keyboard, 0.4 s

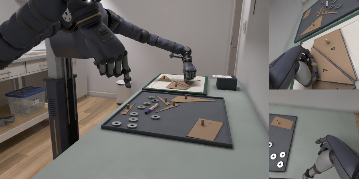R -59 108 580, -8 84 54, 74 41 -53, 72, tips 15 -12 123, 15 106 124, 6 44 75, -10 40 66, -21 39 60. L 339 329 1423, 1 100 -6, -3 6 100, 2, tips 18 -34 106, 19 -57 108, 7 -44 70, -10 -41 62, -22 -39 57. Base. Camera 363, 0 26 97, 100 0 0

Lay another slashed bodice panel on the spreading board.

L> f8 s1 x2
